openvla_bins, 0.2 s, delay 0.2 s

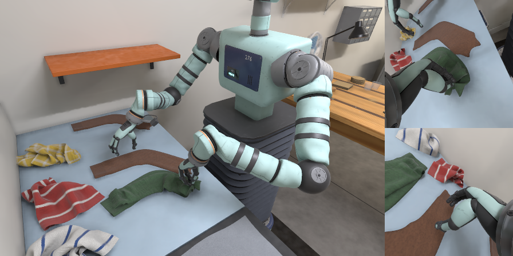R -252 82 869, -4 85 53, -82 28 -50, 53, tips 12 6 104, 18 72 105, 4 72 105. L 1 183 779, 20 88 43, 88 3 -47, 0, tips 11 -40 102, 18 -44 105, 3 -46 105. Base. Camera 1414, 3 -84 -53

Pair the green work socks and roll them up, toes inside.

128 128 128 128 128 128 168 128 128 128 128 128 128 128 128 128 123 126 130 119 137 113 0 128 128 128 128 128 128 128 128 128 128 128 128
